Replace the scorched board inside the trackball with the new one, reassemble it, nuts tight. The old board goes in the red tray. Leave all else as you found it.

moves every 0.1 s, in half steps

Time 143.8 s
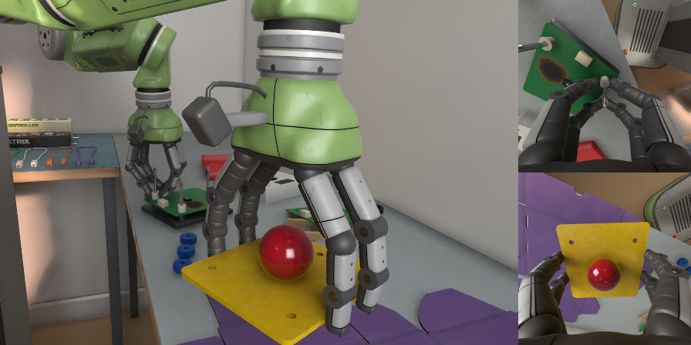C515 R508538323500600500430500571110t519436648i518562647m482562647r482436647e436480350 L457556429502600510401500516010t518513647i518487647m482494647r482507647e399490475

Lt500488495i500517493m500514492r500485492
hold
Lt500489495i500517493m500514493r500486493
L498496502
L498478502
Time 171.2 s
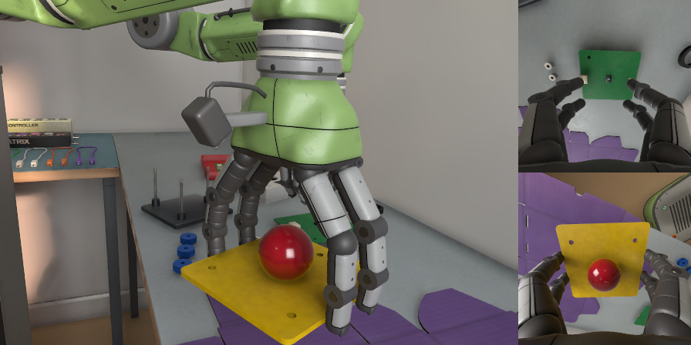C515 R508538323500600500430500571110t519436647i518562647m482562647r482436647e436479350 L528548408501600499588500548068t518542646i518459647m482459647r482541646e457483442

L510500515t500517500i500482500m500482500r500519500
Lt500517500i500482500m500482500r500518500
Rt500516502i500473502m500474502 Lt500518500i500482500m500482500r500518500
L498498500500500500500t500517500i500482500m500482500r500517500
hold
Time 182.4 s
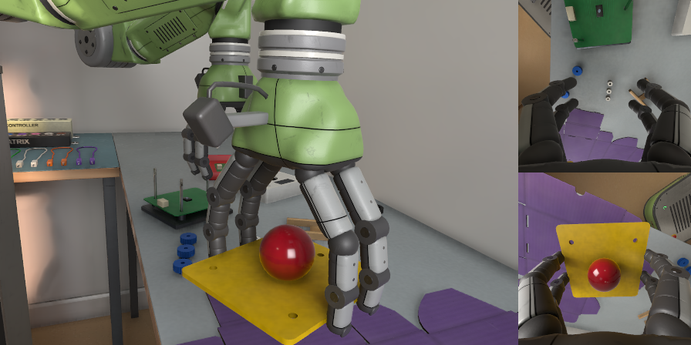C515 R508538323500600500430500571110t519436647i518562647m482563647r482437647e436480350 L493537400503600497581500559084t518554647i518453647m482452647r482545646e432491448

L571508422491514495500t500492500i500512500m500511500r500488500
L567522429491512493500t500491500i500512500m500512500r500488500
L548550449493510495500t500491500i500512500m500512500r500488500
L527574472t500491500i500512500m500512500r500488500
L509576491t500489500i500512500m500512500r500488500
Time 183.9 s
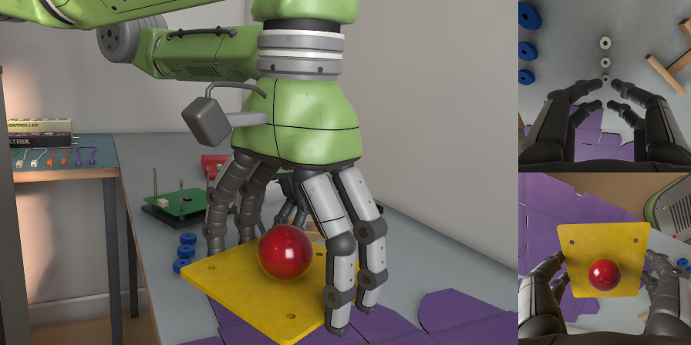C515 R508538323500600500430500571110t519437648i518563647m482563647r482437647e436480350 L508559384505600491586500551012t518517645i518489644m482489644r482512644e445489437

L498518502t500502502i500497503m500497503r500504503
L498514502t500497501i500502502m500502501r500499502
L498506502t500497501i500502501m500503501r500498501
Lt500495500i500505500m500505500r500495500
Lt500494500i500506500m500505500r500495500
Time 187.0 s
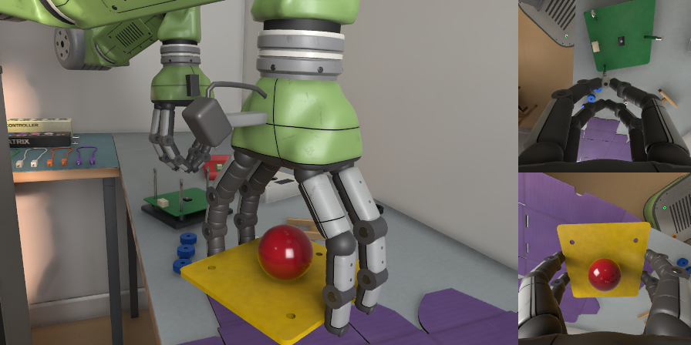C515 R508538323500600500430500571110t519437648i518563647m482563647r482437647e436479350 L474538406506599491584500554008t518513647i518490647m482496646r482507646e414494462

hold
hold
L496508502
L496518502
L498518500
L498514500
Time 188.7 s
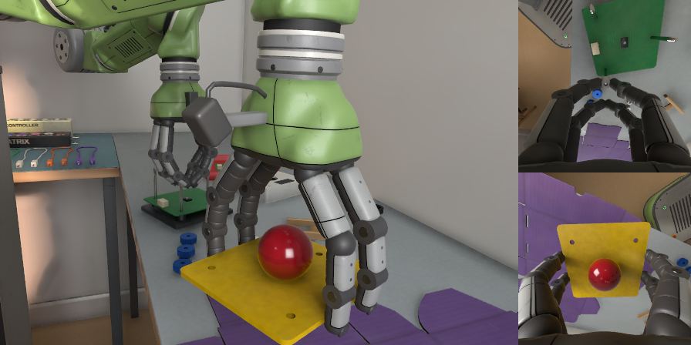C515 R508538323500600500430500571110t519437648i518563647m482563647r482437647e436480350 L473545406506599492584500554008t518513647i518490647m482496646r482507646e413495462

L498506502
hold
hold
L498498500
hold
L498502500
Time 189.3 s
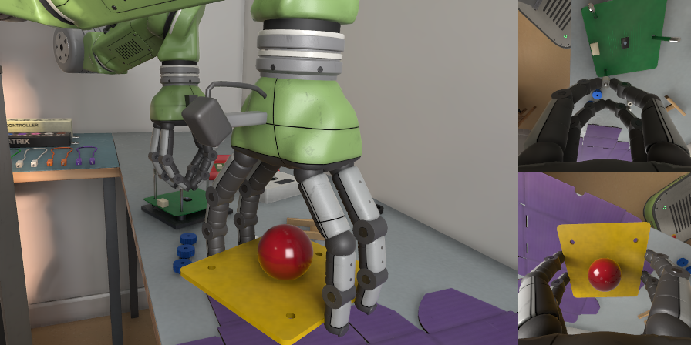C515 R508538323500600500430500571110t519437648i518563647m482563647r482437647e436480350 L473546406506599492584500554008t518513647i518490647m482496646r482507646e413496462

L498514502
L498528502
L500536500
L498538500
L498530502
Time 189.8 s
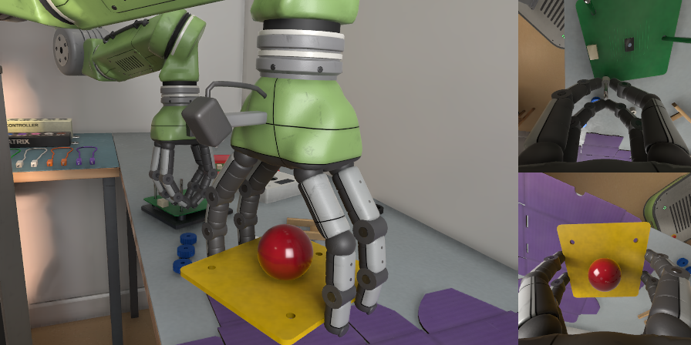C515 R508538323500600500430500571110t519437648i518563647m482563647r482437647e436480350 L473554406505600492584500554008t518513647i518490647m482496646r482507646e413497463

L498520502t500490496i500514494m500511494r500489495
L498508500t500497498i500505498m500504498r500496498
L498504500t500501500i500499500m500499500r500501500
Lt500501500i500499500m500499500r500501500
Lt500501500i500498500m500499500r500502500
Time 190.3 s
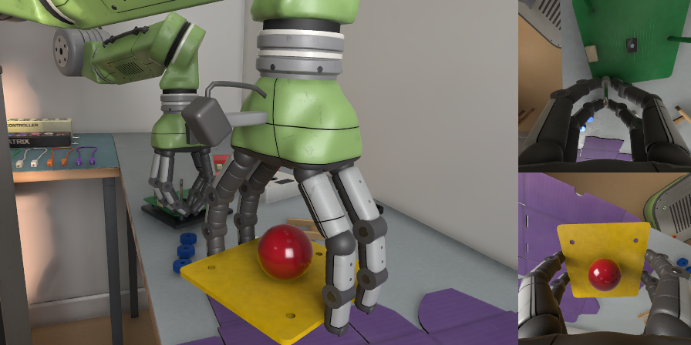C515 R508538323500600500430500571110t519437648i518563647m482563647r482437647e436480350 L473556406506599492584500554011t518515647i518488647m482494646r482508646e412497463

Lt500502500i500498500m500498500r500502500
Lt500505500i500494500m500493500r500507500
Li500493499m500489500r500508500
Lt500501499i500496499
Lr500504500
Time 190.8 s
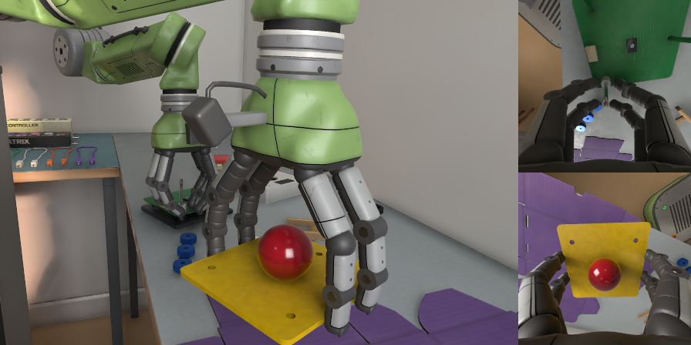C515 R508538323500600500430500571110t519437648i518563647m482563647r482437647e436480350 L473556406506599492584500554021t518519647i518482646m482484646r482516646e412497463

L498482502
L498460502
L498436500
Ri500472502m500473502 L498418500
L521424489
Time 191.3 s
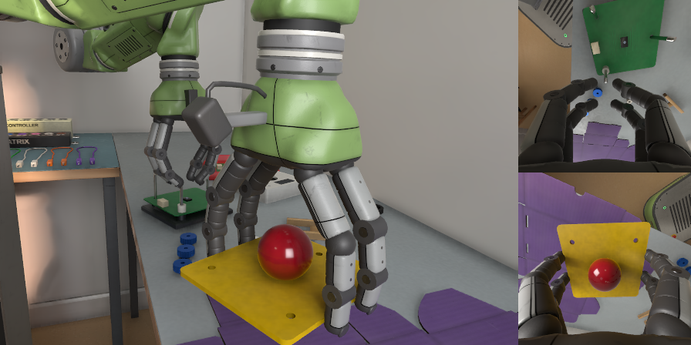C515 R508538323500600500430500571110t519437648i518563647m482563647r482437647e436480350 L474542406506599491584500554021t518518646i518482646m482482646r482518646e413495462

L553446473500502500500
L581472459
R500498500 L597488451500504500500
L598504449500504500500
L595516451500504500500
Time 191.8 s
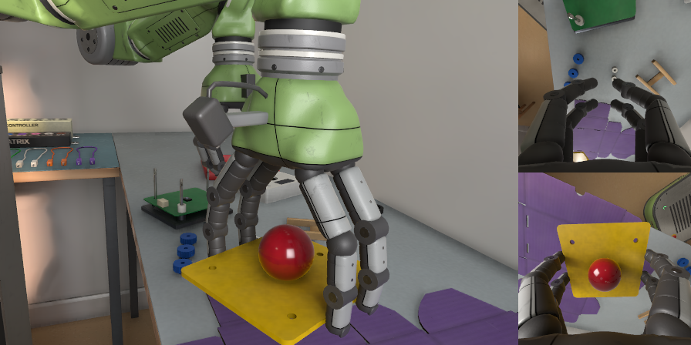C515 R508538323500600500430500571110t519437648i518563647m482563647r482437647e436479350 L497538394505600492585500552021t518518646i518482646m482482646r482518646e432491448

L570542465
L542570478
L517578492
L504566499498500496500
L499542504
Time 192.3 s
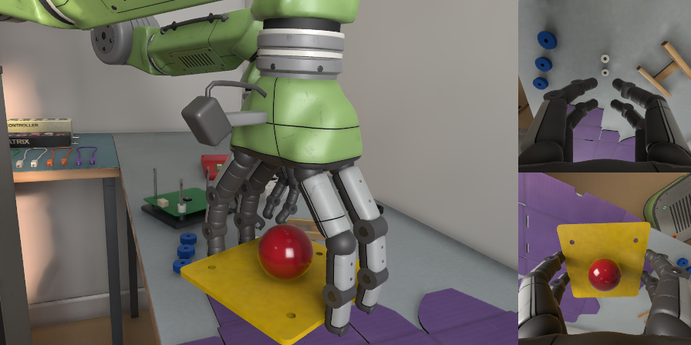C515 R508538323500600500430500571110t519437648i518563647m482563647r482437647e435480350 L505554389505600491586501551021t518518646i518482646m482482646r482518646e441490442

hold
hold
L496500501
hold
hold
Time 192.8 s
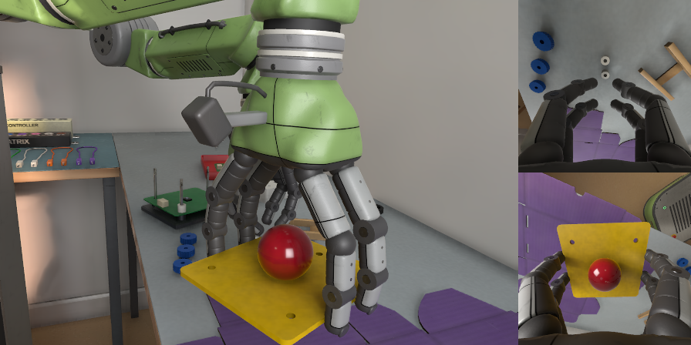C515 R508538323500600500430500571110t519437648i518563647m482563647r482437647e436480350 L505555389505599491586500551021t518518646i518482646m482482646r482518646e440491442

L498512502
L498526502
L498528502
L498524502t500498500i500502500m500502500r500498500
L498518502t500496500i500504500m500504500r500496500
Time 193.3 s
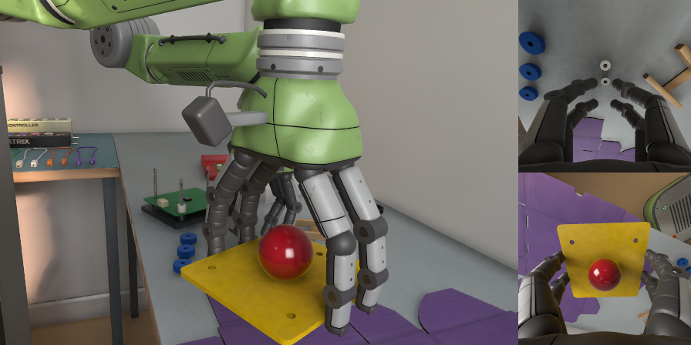C515 R508538323500600500430500571110t519437648i518563647m482563647r482437647e436480350 L505561390505599491586500551019t518517646i518483646m482483646r482517646e440492442

L498514502m500504500
Lt500496500i500504500m500505500r500496500
Lt500496500i500504500m500505500r500496500
Lt500496500i500504500m500505500r500496500
Lt500501500i500499500m500505500r500496500
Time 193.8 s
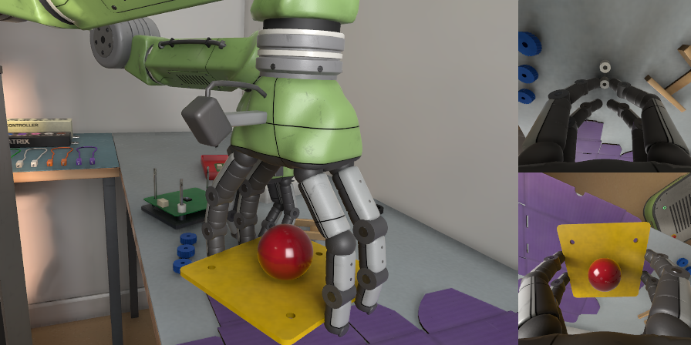C515 R508538323500600500430500571110t519437648i518563647m482563647r482437647e436480350 L505563390505599491586500551010t518513647i518486647m482490647r482511646e440492442

Lm500505500r500496500
Lm500505500r500496500
Lr500496500
Lt500499500i500501500r500499500
Lt500494498i500508497m500508496r500493496
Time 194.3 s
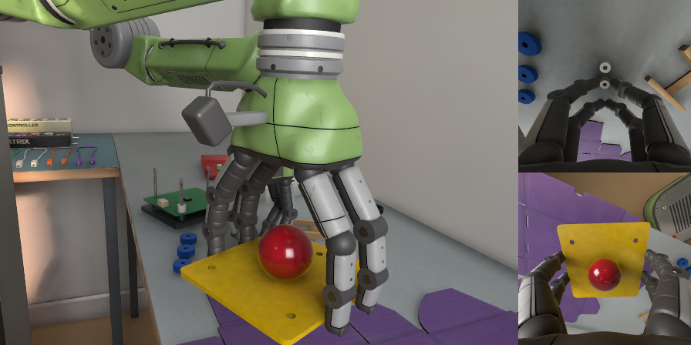C515 R508538323500600500430500571110t519437648i518563647m482563647r482437647e436480350 L505563390505599491586500551012t518514646i518486646m482494647r482508647e440492442

Lt500490496i500514494m500514492r500487493
L498496500t500489495i500517493m500517491r500484492
L498478500i500515494
L498456502m500515492
L497430504500496500500
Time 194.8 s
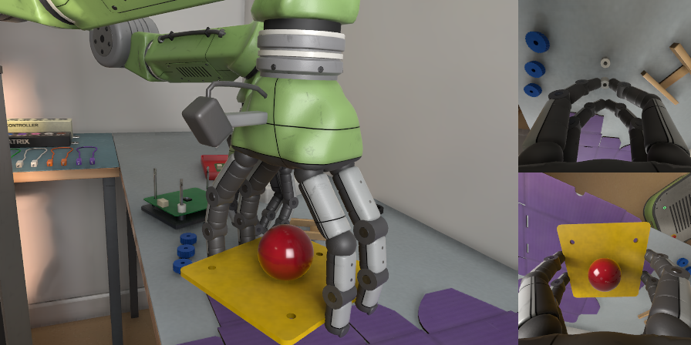C515 R508538323500600500430500571110t519437648i518563647m482563647r482437647e436480350 L505557390506599491586500551008t518512646i518488646m482496646r482507646e440491442

L493416507500490500500
L484410516500472500500
L471416528500452502500
L457442544500426502500
L445472556500404502500
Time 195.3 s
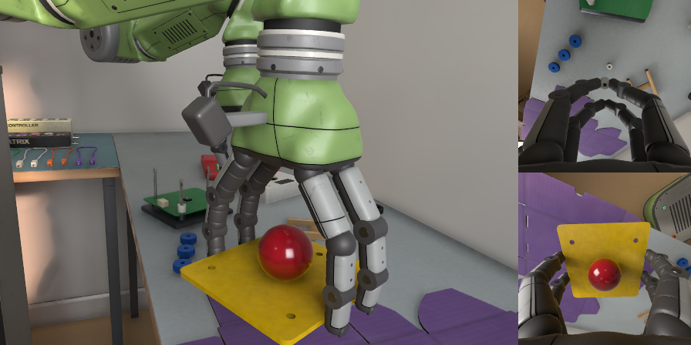C515 R508538323500600500430500571110t519437648i518563647m482563647r482437647e436480350 L498537397509599494556500583008t518512646i518488646m482496646r482507646e434489446

L436494563500394502500
L432500565502392502500
L428504566502390502500
L426504566500390502500e440496548
L422504565500392500500
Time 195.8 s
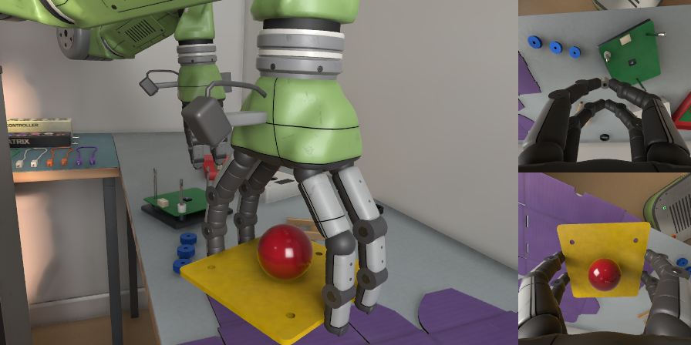C515 R508538323500600500430500571110t519437648i518563647m482563647r482437647e436479350 L480537414510599503461501592008t518512646i518488646m482496646r482507646e417489459

L419504563500392500500
L417504561500392502500
L419502557500394502500
L430502547500410502500
L446502535500432502500
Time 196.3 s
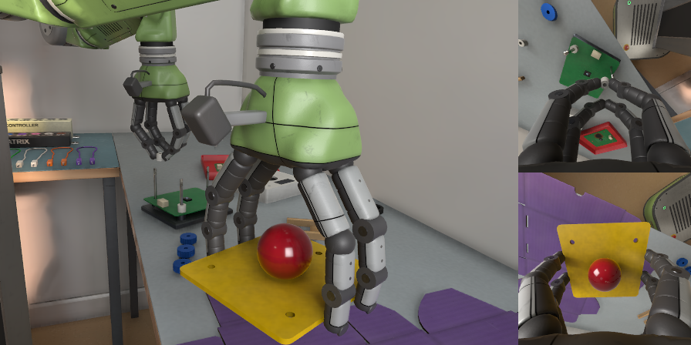C515 R508538323500600500430500571110t519437648i518563647m482563647r482437647e436479350 L460538428503599510404500527008t518512646i518488646m482496646r482507646e402483473

L470502518500462502500
Rt500515501m500472502r500532502
L498500500
L498500500502500500500
hold
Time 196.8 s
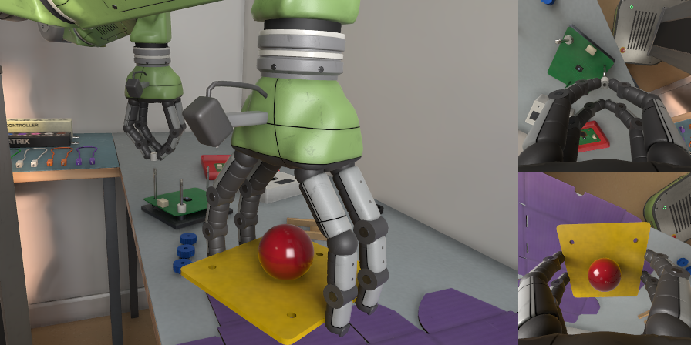C515 R508538323500600500430500571110t519437647i518563647m482563647r482437647e436479350 L457538429502599511401500516008t518512646i518488646m482496646r482507646e399481475

L498498502
L498500502
L498510500
L498518500
L498518500
L498514500
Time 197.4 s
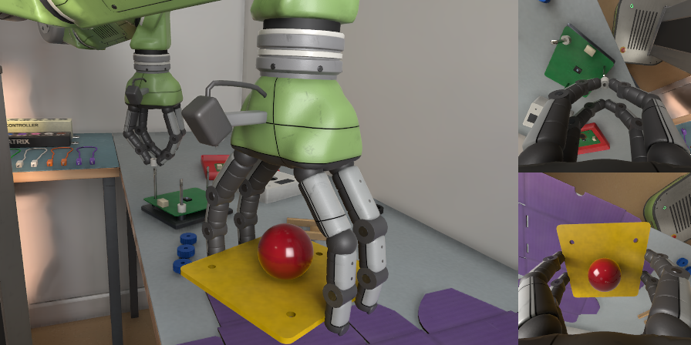C515 R508538323500600500430500571110t519437647i518563647m482563647r482437647e436479350 L457541429501599511401500517008t518512646i518488646m482496646r482507646e399482475

L498512500
L498510500
L498506500
hold
hold
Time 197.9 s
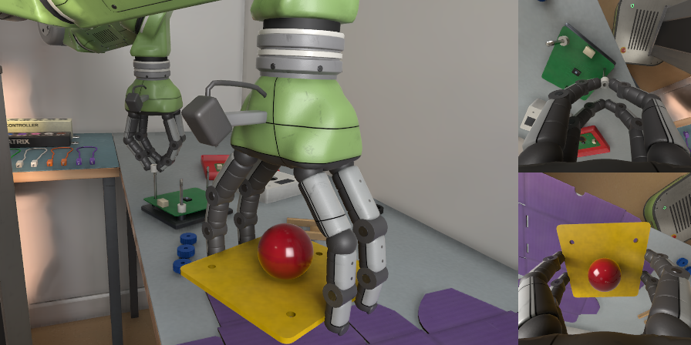C515 R508538323500600500430500571110t519437647i518563647m482563647r482437647e436479350 L457544429502599511401500517008t518512646i518488646m482496646r482507646e400482475

hold
L498500502
L498502502
L498506500
L498508500e500510500
L498508500
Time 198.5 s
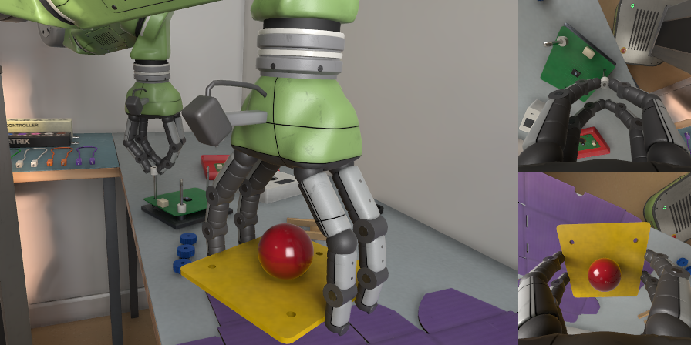C515 R508538323500600500430500571110t519437647i518563647m482563647r482437647e436480350 L457545429502599511401500517008t518512646i518488646m482496646r482507646e399483475

L498506502
hold
hold
hold
L498514500
L498530500
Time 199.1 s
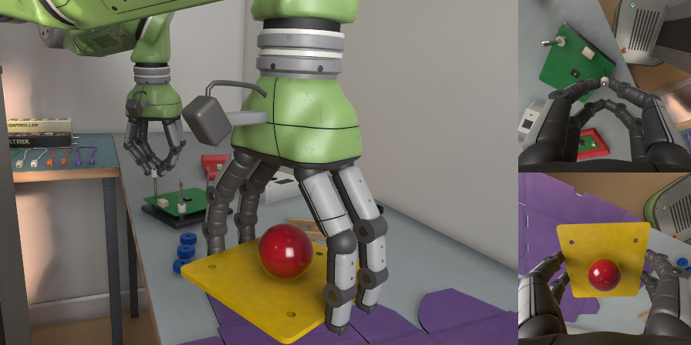C515 R508538323500600500430500571110t519437647i518563647m482563647r482437647e436480350 L457547429502599511401500516008t518512646i518488646m482496646r482507646e399484475

L498538500
L498538500
L498530500
L498520502t500492497i500511496m500512495r500488495
L498510502t500497499i500504498m500504498r500496498
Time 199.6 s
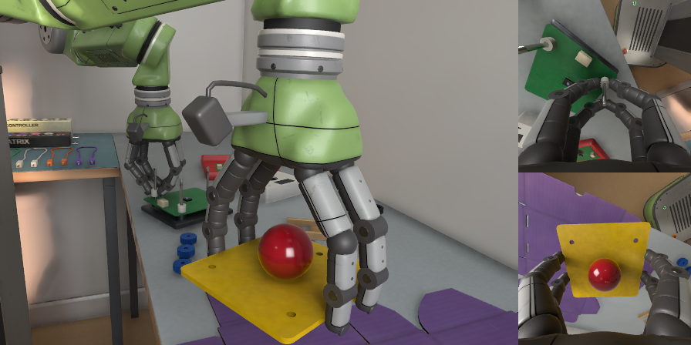C515 R508538323500600500430500571110t519437647i518563647m482563647r482437647e436480350 L457556429501599511401500517008t518512646i518488646m482496646r482507646e400487475

L498504500t500501500i500499500m500499500r500501500
Lt500501500i500499500r500501500
Lt500502500i500499500m500499500r500502500
Lt500502500i500498500m500498500r500502500
Lt500505500i500495500m500494500r500506500
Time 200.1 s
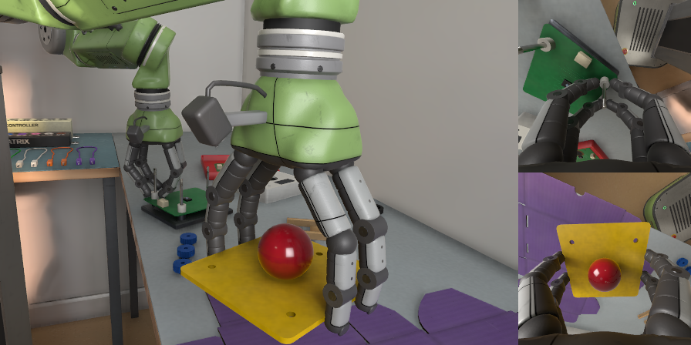C515 R508538323500600500430500571110t519437647i518563647m482563647r482437647e436480350 L457556429502599511401500517013t518514646i518485646m482493646r482509646e400487475

Lt500504500m500489500r500508500
L498486502t500502500i500498500
L498464502
L498440500
L498422500
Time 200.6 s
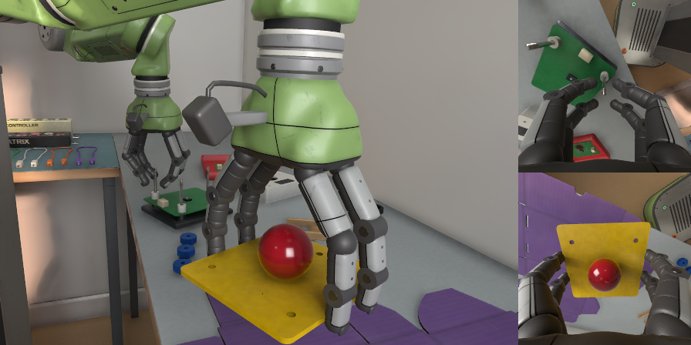C515 R508538323500600500430500571110t519437647i518563647m482563647r482437647e436480350 L457549429502599511401500517021t518518646i518482646m482483646r482517646e399485475

L515426492500522500500
L542442478500556500500
L564464463500586500500
L575484454500602500500
L576496452502606500500
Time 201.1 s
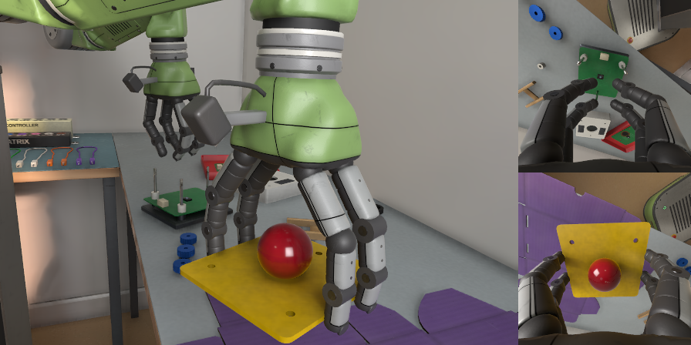C515 R508538323500600500430500571110t519437647i518563647m482563647r482437647e436480350 L469536422507599508425500566021t518518646i518482646m482482646r482517646e407485467

L574498450500608500500
L570498447500610500500
L565498445500610498500
L564498445498610498500
L560498448498610498500
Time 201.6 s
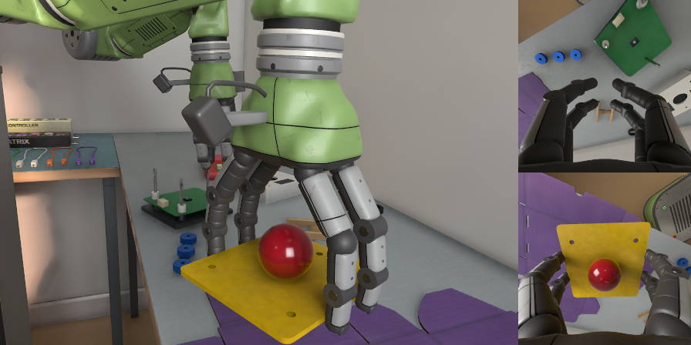C515 R508538323500600500430500571110t519437647i518563647m482563647r482437647e436480350 L488537407510600499515500599021t518518646i518482646m482482646r482517646e423489455

L558506448498610498500
L554520449500608498500
L543542458500588498500
L527568474500558498500
L511574491498530498500
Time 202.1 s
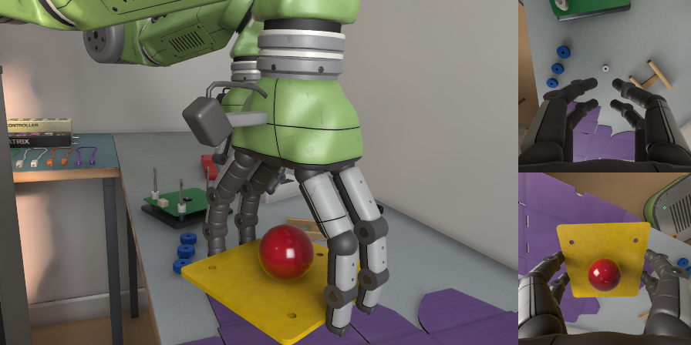C515 R508538323500600500430500571110t519437647i518563647m482563647r482437647e436480350 L501545395505600492583500555021t518518646i518482646m482482646r482517646e436490446

L500564500498512498500
L494542503
L494518503
L498502502
hold
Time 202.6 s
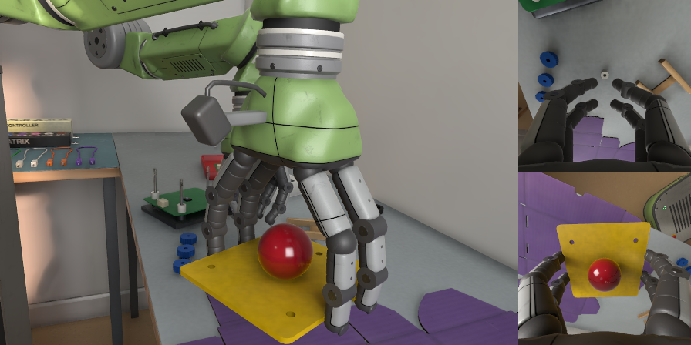C515 R508538323500600500430500571110t519437647i518563647m482563647r482437647e436480350 L502555395505599491586500551021t518518646i518482646m482482646r482517646e436492446

hold
L498508502
L498522500
L496528501
L496524502t500501500i500499500
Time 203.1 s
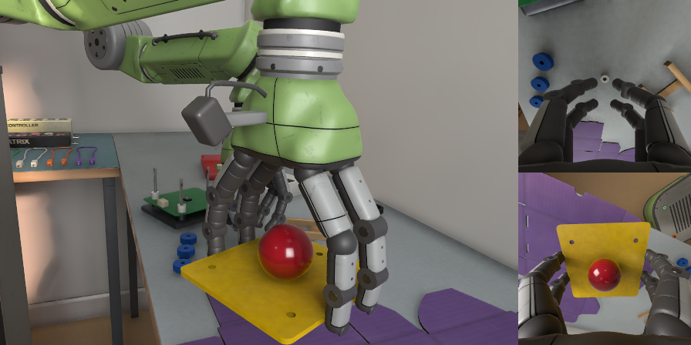C515 R508538323500600500430500571110t519437647i518563647m482563647r482437647e436480350 L502559395505599491586500551021t518518646i518482646m482482646r482517646e436493446

L498520502t500496500i500504500m500504500r500496500
L500516500
L498510500m500504500
Lt500496500i500504500m500505500r500496500
Li500504500r500496500
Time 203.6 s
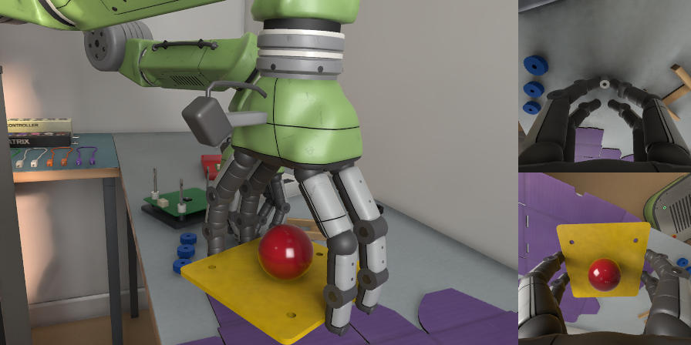C515 R508538323500600500430500571110t519437647i518563647m482563647r482437647e436480350 L501563395505599491586500551011t518513646i518486646m482488647r482512646e436493446

L498498502t500496500m500505500r500496500
Lt500501500i500499500m500505500r500496500
Lm500505500r500496500
Lm500505500r500496500
Lr500496500
Lt500496499i500505499m500505498r500496498
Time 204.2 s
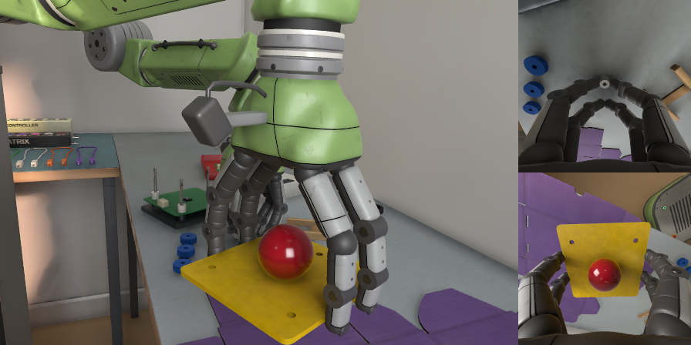C515 R508538323500600500430500571110t519437647i518563647m482563647r482437647e436480350 L501563395505599491586500551013t518514646i518485646m482494647r482507647e436493446

Lt500491497i500512496m500511494r500490495
Lt500488495i500517493m500517491r500484492
L498488502
L498468502i500516493
L498446502
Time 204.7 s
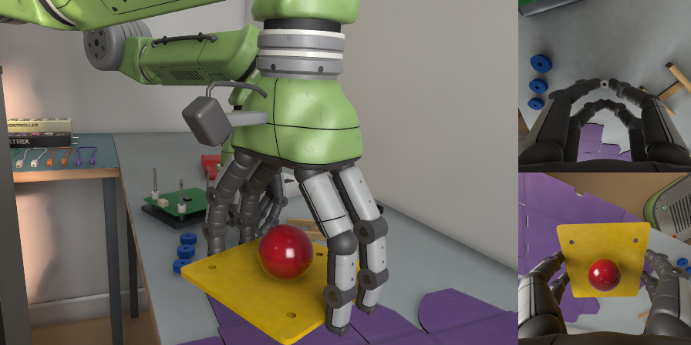C515 R508538323500600500430500571110t519437647i518563647m482563647r482437647e436480350 L502558395506599491586500551008t518511646i518488646m482495646r482506646e435493446

L497428504
L493418511
L486416520
L477430539
L464452561
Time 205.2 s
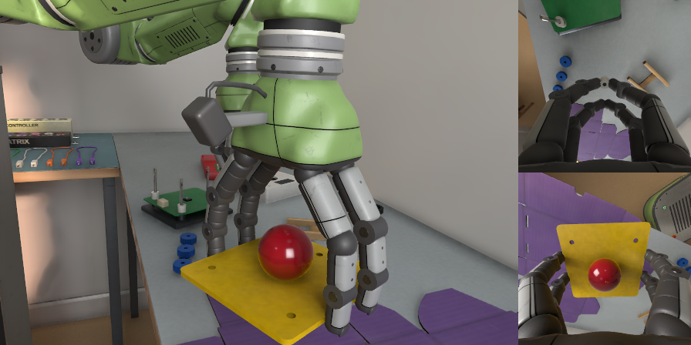C515 R508538323500600500430500571110t519437647i518563647m482563647r482437647e436480350 L498539401506599490586500551008t518511646i518488646m482495646r482506646e432490449

L452476579
L447494588
L447504590
L449508585
L455506572
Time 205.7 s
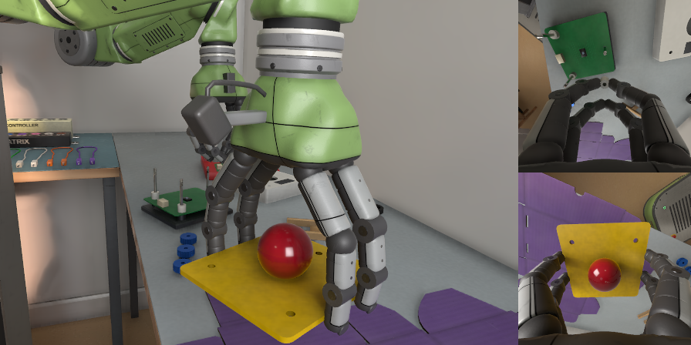C515 R508538323500600500430500571110t519437647i518563647m482563647r482437647e436480350 L485538423506599490586500551008t518511646i518488646m482495646r482506646e415492462

L465504555
L480502533
L492502513
hold
hold
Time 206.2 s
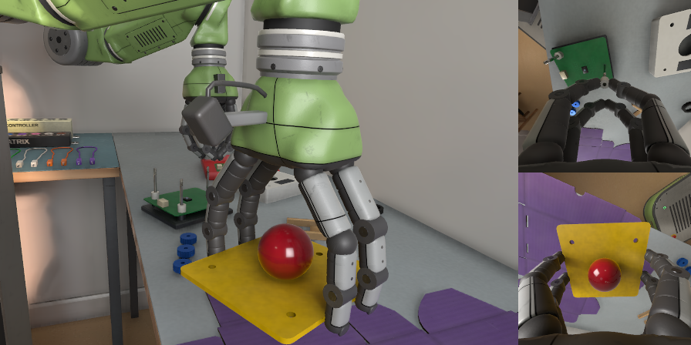C515 R508538323500600500430500571110t519437647i518563647m482563647r482437647e436480350 L482538429506599491586500551008t518511646i518488646m482495646r482506646e409492465

L498498500
L498500500
L498510502
L498518502
L498518502
